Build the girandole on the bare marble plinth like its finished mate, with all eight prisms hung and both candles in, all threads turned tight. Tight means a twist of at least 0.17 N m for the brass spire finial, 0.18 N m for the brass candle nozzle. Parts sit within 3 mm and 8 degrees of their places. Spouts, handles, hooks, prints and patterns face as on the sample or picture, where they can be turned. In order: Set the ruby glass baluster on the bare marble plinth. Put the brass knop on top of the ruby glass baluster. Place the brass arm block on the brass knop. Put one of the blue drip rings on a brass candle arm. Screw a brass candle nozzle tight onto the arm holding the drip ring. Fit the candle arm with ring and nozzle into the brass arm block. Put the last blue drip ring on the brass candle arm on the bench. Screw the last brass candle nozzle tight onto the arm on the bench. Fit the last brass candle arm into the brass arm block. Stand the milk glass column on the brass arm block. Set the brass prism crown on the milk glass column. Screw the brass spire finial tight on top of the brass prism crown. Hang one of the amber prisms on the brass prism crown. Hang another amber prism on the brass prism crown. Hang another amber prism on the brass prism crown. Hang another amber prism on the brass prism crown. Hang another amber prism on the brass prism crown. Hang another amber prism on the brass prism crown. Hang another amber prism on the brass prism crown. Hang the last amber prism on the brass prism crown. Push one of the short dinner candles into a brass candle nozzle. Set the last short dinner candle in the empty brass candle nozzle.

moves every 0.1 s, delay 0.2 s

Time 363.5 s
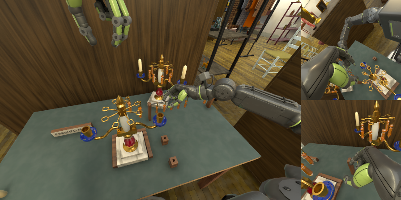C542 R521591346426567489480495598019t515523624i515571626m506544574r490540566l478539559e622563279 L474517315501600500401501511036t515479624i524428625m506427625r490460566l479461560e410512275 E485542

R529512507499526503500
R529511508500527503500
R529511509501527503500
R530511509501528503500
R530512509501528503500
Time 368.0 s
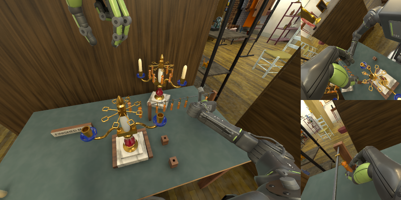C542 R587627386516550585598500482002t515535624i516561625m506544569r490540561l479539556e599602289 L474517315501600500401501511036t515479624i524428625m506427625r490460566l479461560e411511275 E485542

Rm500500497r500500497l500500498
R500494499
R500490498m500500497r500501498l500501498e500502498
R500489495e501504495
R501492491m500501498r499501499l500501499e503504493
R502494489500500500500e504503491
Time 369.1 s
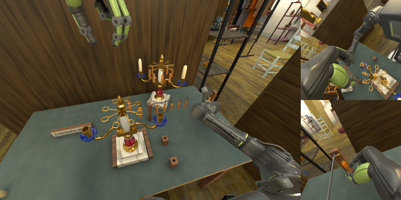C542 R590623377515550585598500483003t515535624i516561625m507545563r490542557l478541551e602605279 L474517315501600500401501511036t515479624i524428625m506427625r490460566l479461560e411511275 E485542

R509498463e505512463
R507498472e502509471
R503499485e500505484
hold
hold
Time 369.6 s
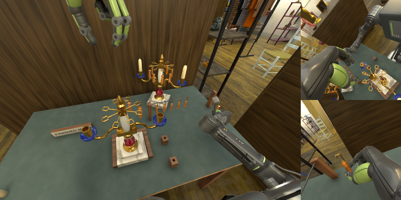C542 R594622360515550585598500483003t516535624i516561625m507545562r490543556l478541551e605611262 L474517315501600500401501511036t515479624i524428625m506427625r490460566l479461560e411511276 E485542

hold
R500498499
B493497495
B481491487
B468486479
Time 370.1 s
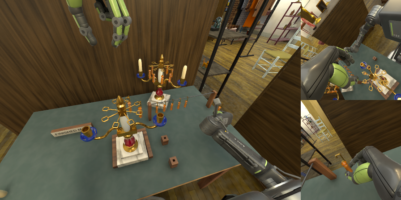C542 R595622359515550585598500482003t516535624i516561625m507545562r490543556l478541551e606611261 L474517315501600500401501511036t515479624i524428625m506427625r490460566l479461560e411511275 E485542

B457481472
B449478467
B445476464
B445477464
B449479466
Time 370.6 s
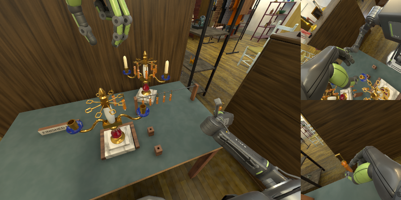C542 R595622359516550585598500482003t516535624i516561625m507545562r490543556l478541551e608610257 L475516314501600500401501511036t515479624i524428625m506427625r490460566l479461560e413511273 E485542

B456481471
B466485478
B478490486
B492496494
hold
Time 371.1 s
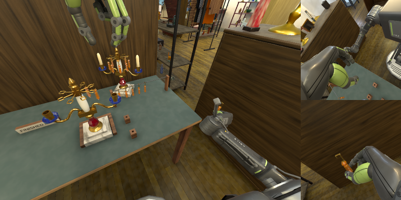C542 R594622360515549586598500482003t516535624i516561625m507545562r490543556l478541551e604611262 L474516315500600500401500511036t515479624i524428625m506427625r490460566l479461560e410512276 E485542

hold
hold
hold
hold
hold
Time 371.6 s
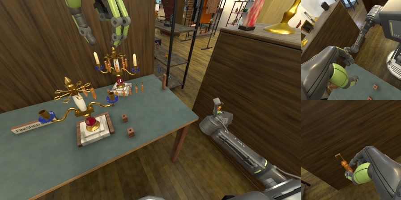C542 R595622359515550585598499482003t516535624i516561625m507545562r490543556l478541551e605611261 L474517315501600500401501511036t515479624i524428625m506427625r490460566l479461560e411511275 E485542

hold
hold
hold
R495497498500499500500
R491496498500498500500e494507497
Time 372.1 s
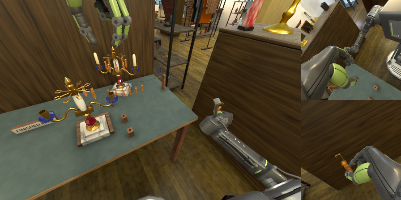C542 R595622359515550585598500482003t516535624i516561625m507545562r490543556l478541551e605611262 L474517315501600500401501511036t515479624i524428625m506427625r490460566l479461560e411512275 E485542

R489496498500497500500e492509496
R489496498501497500500e493507497
R489495498501497500500e496504498
R487495497500496500500
R480494497500494500500
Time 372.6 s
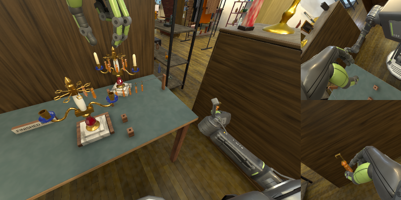C542 R590621359512549586599500487003t516535624i516561625m507545562r490543556l478541551e602614261 L474517315501600500401501511036t515479624i524428625m506427625r490460566l479461560e411512275 E485542

R473492496500493500500
R463489495500490500500e494504507
R455487495500487500500e493504510
R449485494500486500500e489505512
R446484493500485500500e485507514
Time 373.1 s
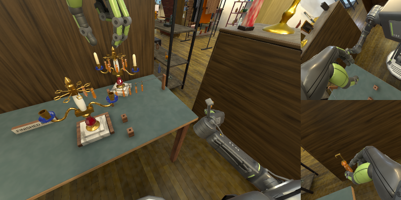C542 R575617357499550587600500501003t516535624i516561625m507545562r490543556l478541551e599616264 L474517315501600500401501511036t515479624i524428625m506427625r490460566l479461560e411512275 E485542

R445484494500484500500e482508515
R445484494500484500500e479508517
R445483494501485500500e477507519
R444483494501485500500e474507520
R445483494500485500500e471506521
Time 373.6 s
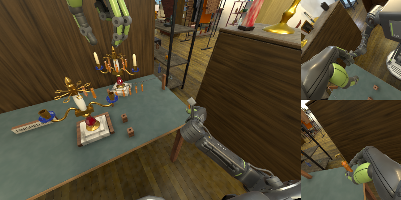C542 R544609354475550583596500529003t516535624i516561625m507545562r490543556l478541551e588620273 L474517315501600500401501511036t515479624i524428625m506427625r490460566l479461560e411511275 E485542

R445483493500485500500e469505521
R445483493500485500500e468503521
R445483494500485500500e466501521
R445483494500484501500e466499519
R445482494500484501500e466497519
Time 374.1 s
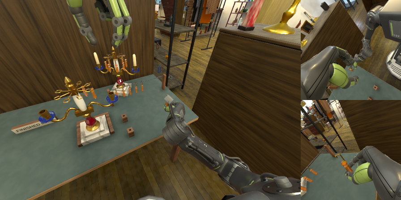C542 R513600351454550573584499554003t516535624i516561625m507545562r490543556l478541551e570622285 L474517315501600500401501511036t515479624i524428625m506427625r490460566l479461560e411511275 E485542

R446482494500484500500e466494519
R445481494500484500500e466492518
R445481494500483500500e470488519
R446481495500483500500e474485520
R447482495500482500500e473485518
